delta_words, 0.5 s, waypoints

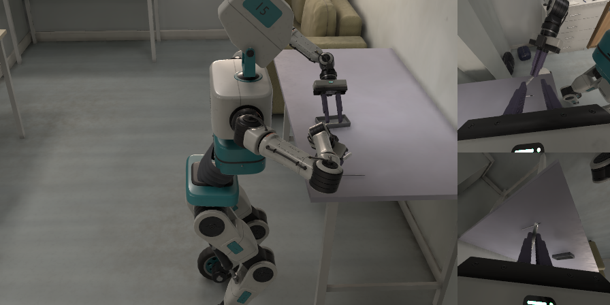R 418 1133 1698, 42 77 47, -75 0 66, 10. L 412 1022 1830, 5 60 -80, -100 0 -6, 40. Base. Camera 1244, 0 54 84, 100 0 0

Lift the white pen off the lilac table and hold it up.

R up 25 away 10 ccw 21 close 10 L left 1 down 1 tipaway 0 B500500500
